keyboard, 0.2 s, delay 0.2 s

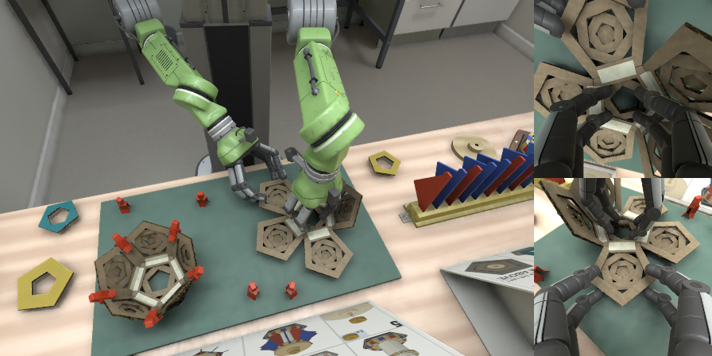R 7 571 400, 61 64 -47, -61 0 -79, 56, tips 18 -36 146, 18 36 146, -18 36 147, -18 -36 146. L 98 569 326, 0 100 0, 82 0 57, 27, tips 18 21 147, 18 -22 147, -18 -22 147, -18 21 147. Base. Camera 609, 1 80 59, 100 -1 0

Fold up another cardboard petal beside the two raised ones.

R> d2 r7 s1 k1 l1 x1 L> middle 0 1 -1
